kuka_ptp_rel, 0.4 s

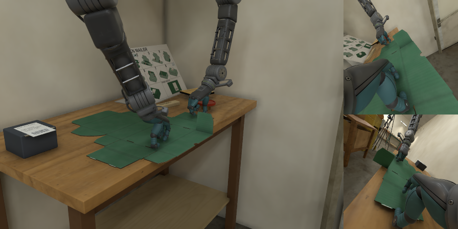R joints -17 54 -74 75 5 28 -8, -14 -257 9, 3 19 -98, 16 97 19, 29, tips 16 15 108, 16 74 108, 6 44 74, -10 40 66. L joints -34 29 -55 82 16 -4 -41, -64 72 -1, 1 -1 -100, -18 98 -1, 25, tips 18 -19 106, 16 -75 107, 6 -44 74, -10 -40 66. Torso joints 736. Base. Camera -665 870 419, 55 -78 -30, -82 -57 1

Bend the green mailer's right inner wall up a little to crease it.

R: PTP_REL {A1 -0.46, A2 1.69, A3 -0.39, A4 0.76, A5 -0.61, A6 9.88, A7 0.49}
R: GRIP(10.8)
R: SET_thumb({thumb_x 1.6, thumb_y 2.4, thumb_z -2.1})
L: PTP_REL {A1 -0.04, A2 0.14, A3 0.03, A4 0.07, A5 0.02, A6 0.02, A7 0.02}
L: GRIP(33.6)
